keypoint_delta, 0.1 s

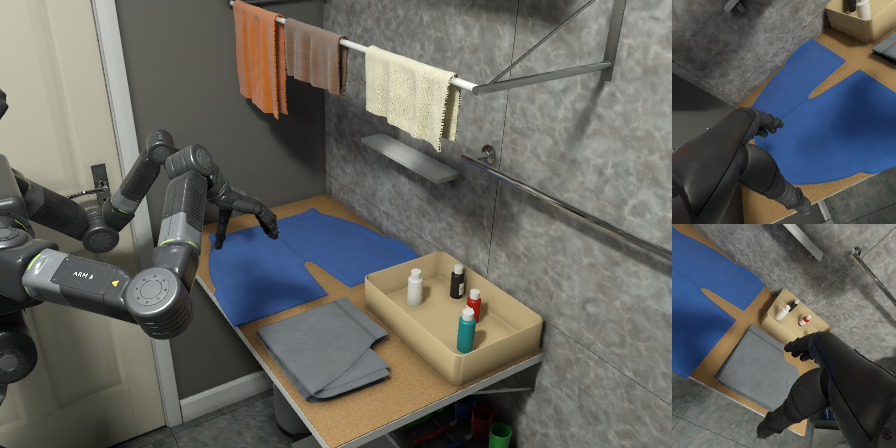R -206 675 1231, 0 100 0, 86 0 51, 96, tips 15 -12 123, 21 106 124, 4 106 125, -13 107 122, -28 104 102. L -355 782 1590, 0 100 0, -86 0 -51, 96, tips 15 12 123, 21 -106 124, 4 -106 125, -13 -107 122, -28 -104 102. Base. Camera 1806, 0 46 89, 100 1 0

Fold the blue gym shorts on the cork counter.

R500499499 L500503512t500497501i500503501m500504500r500504500l500503502 B500500500
